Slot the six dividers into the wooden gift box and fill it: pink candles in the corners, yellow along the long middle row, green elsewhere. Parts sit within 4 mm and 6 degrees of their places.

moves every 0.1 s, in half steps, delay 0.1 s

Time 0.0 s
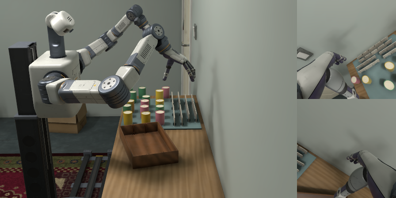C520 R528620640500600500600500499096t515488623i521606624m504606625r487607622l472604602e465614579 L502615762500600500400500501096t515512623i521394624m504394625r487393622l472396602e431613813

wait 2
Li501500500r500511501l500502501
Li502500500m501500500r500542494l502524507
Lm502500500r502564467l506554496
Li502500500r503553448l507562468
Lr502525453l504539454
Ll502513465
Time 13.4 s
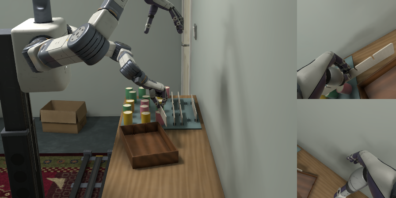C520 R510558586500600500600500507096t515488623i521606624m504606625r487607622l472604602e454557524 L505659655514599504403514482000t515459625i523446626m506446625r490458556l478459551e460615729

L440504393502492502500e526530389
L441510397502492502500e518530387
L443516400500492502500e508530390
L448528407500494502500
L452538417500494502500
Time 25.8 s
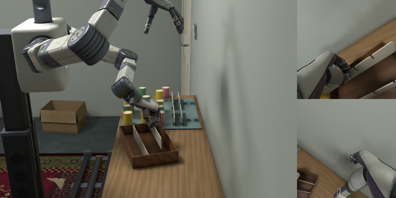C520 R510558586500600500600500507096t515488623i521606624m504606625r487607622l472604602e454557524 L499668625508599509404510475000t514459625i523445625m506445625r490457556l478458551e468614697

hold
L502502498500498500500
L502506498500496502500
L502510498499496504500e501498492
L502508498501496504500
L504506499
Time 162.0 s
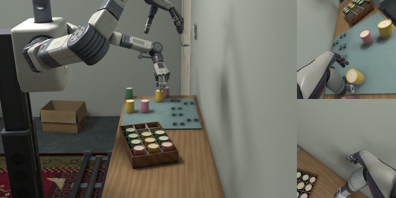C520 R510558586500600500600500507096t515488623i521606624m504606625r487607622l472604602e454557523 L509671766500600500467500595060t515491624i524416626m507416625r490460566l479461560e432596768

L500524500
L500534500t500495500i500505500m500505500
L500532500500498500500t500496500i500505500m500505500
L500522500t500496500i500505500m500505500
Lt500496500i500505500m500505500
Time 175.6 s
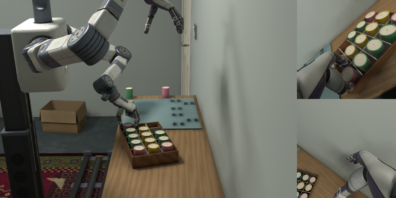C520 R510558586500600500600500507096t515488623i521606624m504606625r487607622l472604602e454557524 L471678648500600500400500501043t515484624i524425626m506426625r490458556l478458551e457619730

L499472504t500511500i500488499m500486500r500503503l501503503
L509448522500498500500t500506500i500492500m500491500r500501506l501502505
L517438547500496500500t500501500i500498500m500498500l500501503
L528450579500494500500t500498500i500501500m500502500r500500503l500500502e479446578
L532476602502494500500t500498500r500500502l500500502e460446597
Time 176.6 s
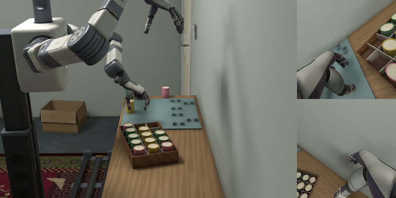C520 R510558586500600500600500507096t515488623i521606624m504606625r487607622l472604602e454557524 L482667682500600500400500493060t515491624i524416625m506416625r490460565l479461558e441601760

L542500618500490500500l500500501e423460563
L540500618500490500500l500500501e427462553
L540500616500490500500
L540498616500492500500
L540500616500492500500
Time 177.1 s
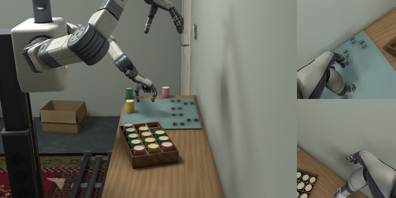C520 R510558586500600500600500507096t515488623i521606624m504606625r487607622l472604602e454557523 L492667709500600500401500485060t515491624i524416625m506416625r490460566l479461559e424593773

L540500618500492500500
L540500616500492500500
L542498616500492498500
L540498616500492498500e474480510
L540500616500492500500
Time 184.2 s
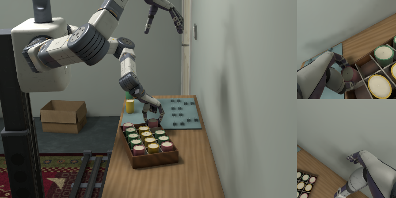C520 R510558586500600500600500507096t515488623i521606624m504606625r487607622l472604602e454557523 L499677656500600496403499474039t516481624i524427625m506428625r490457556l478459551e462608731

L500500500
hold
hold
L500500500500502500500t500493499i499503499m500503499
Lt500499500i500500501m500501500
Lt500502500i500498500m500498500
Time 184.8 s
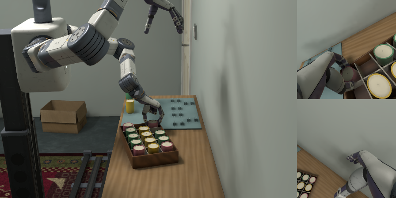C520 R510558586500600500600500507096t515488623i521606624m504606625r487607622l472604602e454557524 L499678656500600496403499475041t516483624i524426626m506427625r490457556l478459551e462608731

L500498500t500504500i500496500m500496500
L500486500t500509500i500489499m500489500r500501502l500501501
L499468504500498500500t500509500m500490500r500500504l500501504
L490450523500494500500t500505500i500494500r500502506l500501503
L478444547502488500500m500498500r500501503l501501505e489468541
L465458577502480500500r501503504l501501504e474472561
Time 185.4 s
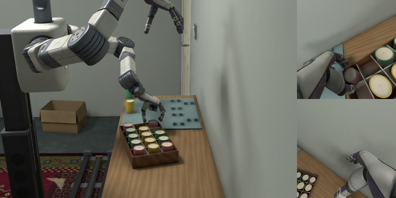C520 R510558586500600500600500507096t515488623i521606624m504606625r487607622l472604602e454557524 L498672658500600496404499473061t515491624i524415625m506416625r490458561l478460555e461604735

L456480596502476500500t500499500r500502503l501501504e460482573
L450496609502472500500r500501503e447492581
L450500611502472500500r500500502e441492580
L452500612502472502500l500500501e435488579
L450502611502472502500r500499501e429486576
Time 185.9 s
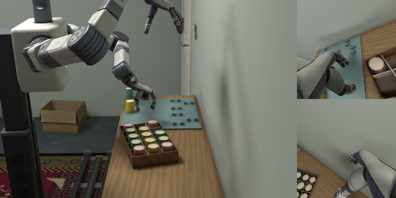C520 R510558586500600500600500507096t515488623i521606624m504606625r487607622l472604602e454557523 L488667681501600497411500454060t515491624i524416625m506416625r490460565l479461559e449601753

L450500609502472502500
L450502611504472501500
L452502610504472501500
L452506608502474500500
L455508602502474502500e415474551
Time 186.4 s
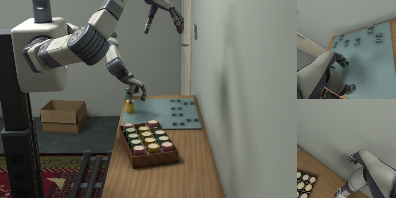C520 R510558586500600500600500507096t515488623i521606624m504606625r487607622l472604602e454557523 L476668707501600499424500436060t515491624i524416625m506416625r490460566l478461560e429598769

L459512595502476502500e420474542
L468516574502482500500e441480527
L478516551502488500500
L490510527
L496504510
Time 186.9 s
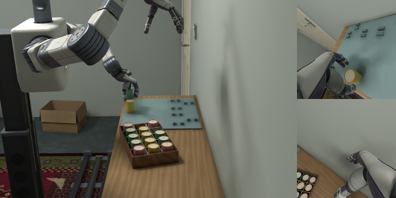C520 R510558586500600500600500507096t515488623i521606624m504606625r487607622l472604602e454557523 L468671725500600500434500425060t515491624i524416625m506416625r490460566l478461560e416593775

hold
hold
hold
L498512500500498500500t500495500i500505500m500505500
L498524500
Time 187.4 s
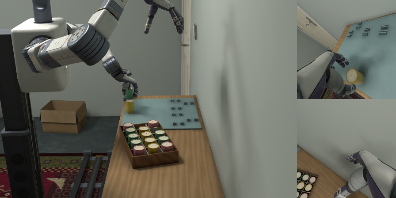C520 R510558586500600500600500507096t515488623i521606624m504606625r487607622l472604602e454557524 L468671725500600500435500424058t516490624i524417625m506417625r490460566l478461560e416594775

L500534500i500505500m500505500
L502532500t499496500i500505500m500505500
L500522500t499496500i500505500m500505500
Li500505500m500505500
L500502500t500496500i500505500m500505500
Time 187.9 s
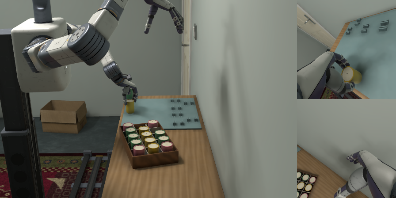C520 R510558586500600500600500507096t515488623i521606624m504606625r487607622l472604602e454557524 L468677725500600500435500424043t515483625i524425626m506425625r490460566l478461560e417596774

Lt500496500i500505500m500505500
Lt500498500i500501500m500501500
L500498500t501493499i499503499m500502499r500500499l501500499
L500484500t501487498i499505499m500504499r500500497l501500497
L500466498t501486497m500505498
L504434490500506500500t501486498i499508499m500507498r500500497
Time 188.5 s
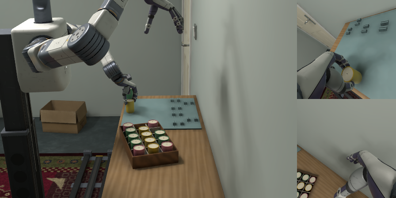C520 R510558586500600500600500507096t515488623i521606624m504606625r487607622l472604602e454557524 L468675725500600500435500424040t515481624i524426626m506427625r490460563l479461557e417595775

L505412479500512500500m500508498r500500497l501500497
L509412457500524500500t500487498
L512430439500532500500m500507498r500500497e527478494
L518458426500538500500r500499497l500500498
L520478424500540500500
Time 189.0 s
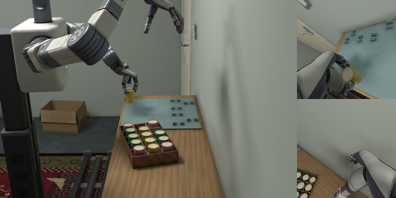C520 R510558586500600500600500507096t515488623i521606624m504606625r487607622l472604602e454557523 L470658715500600500422500438039t515482624i524427626m506427625r490460559l479461554e420590774

L518494424500542502500
L516498424500542500500r500499498l500499498
L516498424500542500500
L518498424498540500500
L518498424498540500500r499499499l500499499e547502473
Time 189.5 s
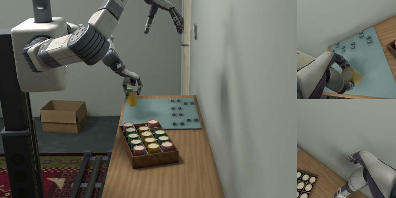C520 R510558586500600500600500507096t515488623i521606624m504606625r487607622l472604602e454557523 L474657697500600501406500467039t515482624i524427626m506427625r490458557l479460552e431593769

L518500424498540500500e547500471
L518500426500542500500e547496469
L516500426500542500500
L518498426500542500500
L516498426498540500500
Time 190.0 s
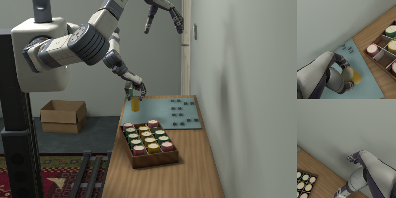C520 R510558586500600500600500507096t515488623i521606624m504606625r487607622l472604602e454557524 L479657680500600501400500500039t515482624i524427626m506427625r490458556l478459551e442593761

L518498426498540500500
L516500426498538500500e541498462
L518502428500538500500e543492458
L515502430500538500500e539494462
L515502433500538500500e534494463
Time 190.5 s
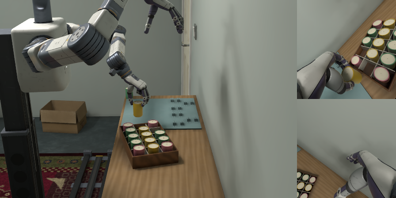C520 R510558586500600500600500507096t515488623i521606624m504606625r487607622l472604602e454557524 L483658663500600501405499531039t515482624i524427626m506427625r490458556l478459551e452593752

L514504435498536500500e530498464
L512504449498528500500e525494470
L508504465498518500500
L505502483
L501502494500504500500
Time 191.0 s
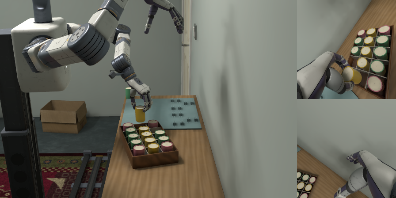C520 R510558586500600500600500507096t515488623i521606624m504606625r487607622l472604602e454557524 L485659652500600500413500550039t515482624i524427626m506427625r490458556l478459551e458592746

L500500500
hold
hold
L500508500
L500522500
L498544500
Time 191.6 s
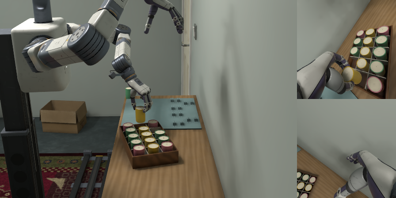C520 R510558586500600500600500507096t515488623i521606624m504606625r487607622l472604602e454557523 L485660652500600500414500550039t515482624i524427626m506428625r490458556l478459551e457593746

L498560500498500498500
L498572500e493546491
L498572500e493544491
L500556500e495532493
L500538500e497522491
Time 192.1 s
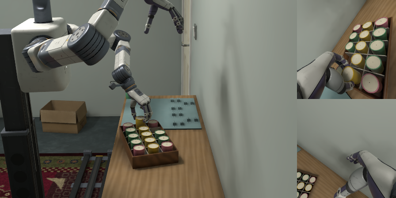C520 R510558586500600500600500507096t515488623i521606624m504606625r487607622l472604602e454557524 L485674651501600500414501550039t515482624i524427626m506427625r490458556l478459551e456602744

L500520500e499510496
Le498506500
hold
hold
Lt500490498i500505499m500505499r500499500
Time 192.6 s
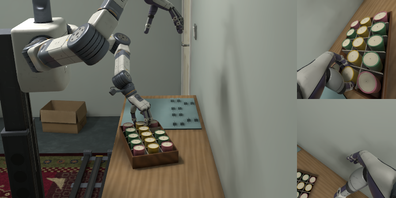C520 R510558586500600500600500507096t515488623i521606624m504606625r487607622l472604602e454557523 L485678651501600500414501550039t514482624i524427626m506427625r490458556l478459551e456604744

Lt500496500i500502500m500502500
Lt500501500i500499500m500499500r500501500
L500500500t500503500i500497500m500497500r500501500
L500492500t500505500i500495500m500495500
L500482500t500510500i500488500m500489500r500501504l500500503
L500462500t501506500i500491500m500491500l500501503
L500452500r500501508l501502506
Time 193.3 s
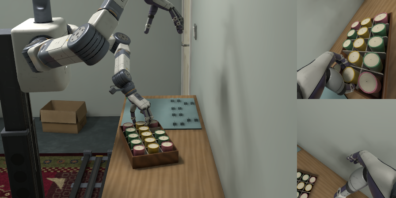C520 R510558586500600500600500507096t515488623i521606624m504606625r487607622l472604602e454557523 L485675652501600500414501550059t514491625i524416626m506417625r490459559l478459553e456602744

L500452500m500499500
L500466500i500501500l500500503
L498482500r500500502l500500502
Ll500500502
Lr500500501
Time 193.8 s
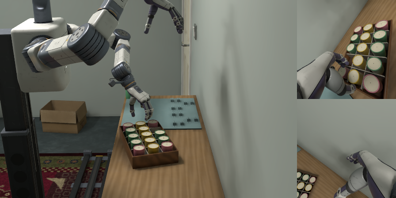C520 R510558586500600500600500507096t515488623i521606624m504606625r487607622l472604602e454557523 L485668652501600500414501550060t515491624i524416626m506416625r490460565l478461558e456599745

hold
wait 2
Le487528506
Le477552506
Le468566507
L502500500e469564505
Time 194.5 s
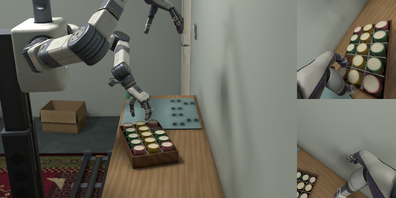C520 R510558586500600500600500507096t515488623i521606624m504606625r487607622l472604602e454557523 L485668651500600500414501550060t515491624i524416626m506416625r490460566l478461559e453606746

Le467564501
Le472554500
L500500500
hold
hold
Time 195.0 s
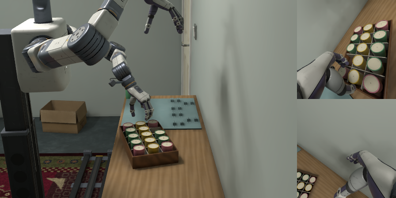C520 R510558586500600500600500507096t515488623i521606624m504606625r487607622l472604602e454557524 L485668651500600500414501550060t515491624i524416626m506416625r490460566l478461559e448615747

hold
L497500516500506500500
L494498538500512500500
L489498571500524500500
L483500596500532500500
L481500617500538500500
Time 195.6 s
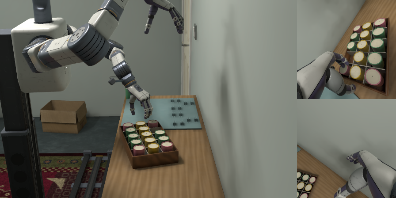C520 R510558586500600500600500507096t515488623i521606624m504606625r487607622l472604602e454557524 L484668660501600500419501559060t515491624i524416626m506416625r490460566l478461559e440610757

L478500624500542502500
L478500624500542502500
L480500624500542502500
L482500623500542500500
L483500621500542500500
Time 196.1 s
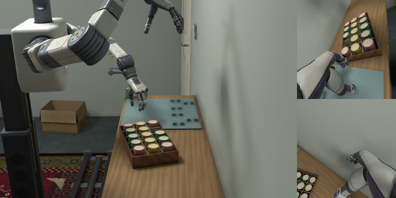C520 R510558586500600500600500507096t515488623i521606624m504606625r487607622l472604602e454557523 L478668688500600500443500582060t515491624i524416626m506416625r490460566l478461559e419593774

L481500620500542500500
L481500620500542500500
L480500622500542500500
L480498622500544502500
L478498622500544502500
